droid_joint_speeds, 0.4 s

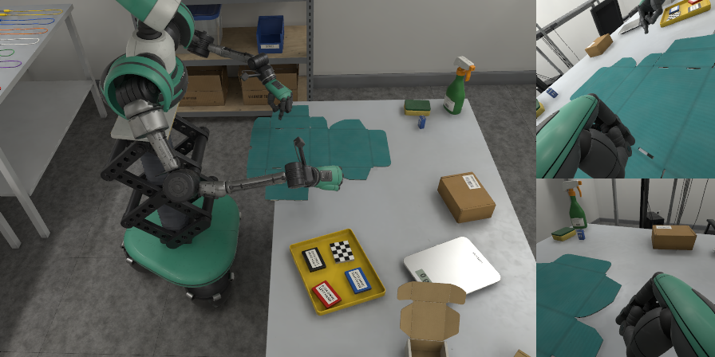R joints 33 37 -15 81 74 -54 7, 615 -239 823, 3 62 -78, 100 3 7, 0, tips 21 44 80, 18 46 124, 6 43 75, -10 40 66, -22 39 60. L joints 17 49 -28 122 51 -52 8, 443 107 806, 2 -24 -97, -80 57 -16, 0, tips 21 -45 80, 17 -47 124, 6 -43 75, -10 -40 66, -23 -38 60. Torso joints 225. Base. Camera 534 -1371 1917, -8 71 -70, 100 5 -6

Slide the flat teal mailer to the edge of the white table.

[0.02, -0.44, 0.37, -0.51, 0.54, 0.31, -0.13, 1.00, 0.000, 0.000, 0.000, 0.000, 0.000, 0.000, 0.000, 0.000, 0.000, 0.000, 0.000, 0.000, 0.000, 0.000, 0.000, -0.08, -0.11, -0.30, 0.18, 0.09, 0.07, -0.29, 1.00, 0.000, 0.000, 0.000, 0.000, 0.000, 0.000, 0.000, 0.000, 0.000, 0.000, 0.000, 0.000, 0.000, 0.000, 0.000, 0.000, 0.000, 0.000, 0.000]
